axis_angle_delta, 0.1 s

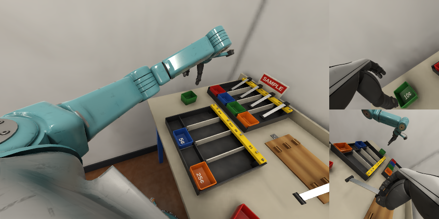R 464 -260 167, 0 0 -100, 58 82 0, 15, tips 16 32 124, 21 62 125, 5 62 125. L 651 251 151, -1 0 -100, -44 -90 0, 71, tips 15 -4 124, 21 -90 125, 4 -90 125. Base. Camera 140 47 487, 56 40 -72, 58 -81 0

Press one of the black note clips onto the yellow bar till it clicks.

right position: 1.5 5.3 0.0; rotation: 0.73 -0.68 -0.03 0.3; gripper: 0.1; thumb: 0.1 0.9 -0.3; index: 0.0 -0.6 -0.2; middle: 0.0 -0.5 -0.2
left position: 0.0 0.0 0.0; gripper: 7.1; thumb: 0.0 0.0 0.0; index: 0.0 0.1 0.0; middle: 0.0 0.0 0.0
base: 0.0 0.0 0.0
